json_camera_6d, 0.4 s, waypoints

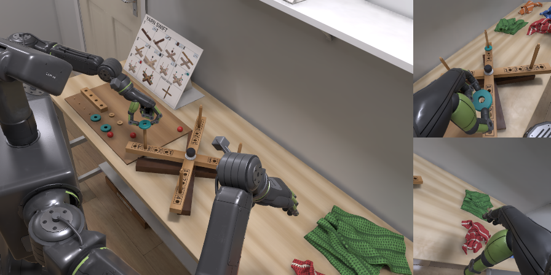R 126 168 809, -9 73 67, 89 -24 39, 96, tips 15 -12 123, 21 106 124, 4 106 125, -13 107 122, -28 104 102. L -215 -39 1242, -1 94 33, -98 6 -19, 23, tips 17 -21 107, 17 -72 107, 6 -45 63, -10 -43 56, -22 -42 51. Base. Camera 1023, 9 -73 -67
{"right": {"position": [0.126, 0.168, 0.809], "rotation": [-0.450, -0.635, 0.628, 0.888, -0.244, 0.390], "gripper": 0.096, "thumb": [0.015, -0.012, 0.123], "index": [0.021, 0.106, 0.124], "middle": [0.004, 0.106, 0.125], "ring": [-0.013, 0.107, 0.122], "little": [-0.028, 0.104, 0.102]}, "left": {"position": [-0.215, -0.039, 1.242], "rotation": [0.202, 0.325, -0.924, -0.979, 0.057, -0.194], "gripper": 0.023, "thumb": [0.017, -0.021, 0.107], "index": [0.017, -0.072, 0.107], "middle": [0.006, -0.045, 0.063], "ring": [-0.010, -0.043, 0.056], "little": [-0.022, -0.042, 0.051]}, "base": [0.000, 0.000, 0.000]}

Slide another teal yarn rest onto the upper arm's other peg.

{"right": {"position": [0.126, 0.168, 0.809], "rotation": [-0.450, -0.635, 0.628, 0.888, -0.245, 0.389], "gripper": 0.096, "thumb": [0.015, -0.012, 0.123], "index": [0.021, 0.106, 0.124], "middle": [0.004, 0.106, 0.125], "ring": [-0.013, 0.107, 0.122], "little": [-0.028, 0.104, 0.102]}, "left": {"position": [-0.216, -0.030, 1.250], "rotation": [0.203, 0.334, -0.920, -0.979, 0.062, -0.194], "gripper": 0.008, "thumb": [0.017, -0.025, 0.105], "index": [0.017, -0.068, 0.107], "middle": [0.006, -0.044, 0.063], "ring": [-0.010, -0.043, 0.056], "little": [-0.021, -0.042, 0.051]}, "base": [0.000, 0.000, 0.000]}
